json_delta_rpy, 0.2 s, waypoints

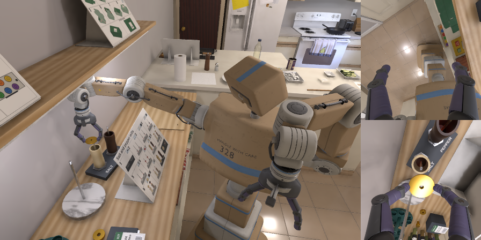R 359 -651 240, 0 0 -100, -70 71 0, 47, tips 0 -30 146, 0 33 146. L 378 157 374, 0 0 -100, 0 -100 0, 126, tips 0 75 146, 0 -74 147. Base. Camera 800 150 902, -69 -45 -56, -55 83 1

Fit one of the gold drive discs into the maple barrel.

{"right": {"position": {"x": -13.9, "y": -15.2, "z": -5.0}, "rotation": {"roll": 0.0, "pitch": 0.4, "yaw": -0.2}, "grip": 0.25, "thumb": {"thumb_x": 0.0, "thumb_y": 8.7, "thumb_z": -1.8}, "index": {"index_x": 0.0, "index_y": -13.8, "index_z": -2.9}}, "left": {"position": {"x": -0.4, "y": 0.1, "z": 0.0}, "rotation": {"roll": -0.1, "pitch": -0.1, "yaw": 0.0}}, "base": {"forward": 0.4, "left": 0.2, "turn_left": 0.0}}
